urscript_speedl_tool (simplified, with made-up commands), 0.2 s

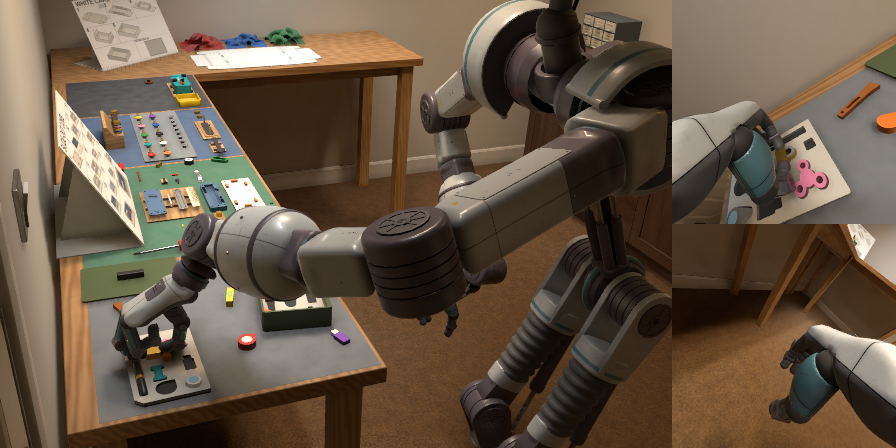R 305 1161 1683, 0 100 1, -71 -1 70, 60, tips 21 18 153, 30 98 155, 6 98 154. L -312 818 1066, 0 100 -2, 91 1 40, 9, tips 24 -36 133, 26 -76 135, 9 -56 79. Base. Camera 1676, 1 45 89, 100 -2 0

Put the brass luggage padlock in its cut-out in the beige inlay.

right: speedl(in_tool([0.000, 0.000, 0.000, 0.00, 0.00, 0.00]), a=5)
right: rq_move(126)
right: set_thumb([0.000, 0.000, 0.000])
right: set_index([0.000, 0.000, 0.000])
right: set_middle([0.000, 0.000, 0.000])
left: speedl(in_tool([0.000, 0.000, 0.000, 0.00, 0.00, 0.00]), a=5)
left: rq_move(243)
left: set_thumb([0.003, 0.008, 0.003])
left: set_index([-0.001, -0.008, 0.003])
left: set_middle([0.000, 0.000, 0.000])
set_base([0.000, 0.000, 0.00])
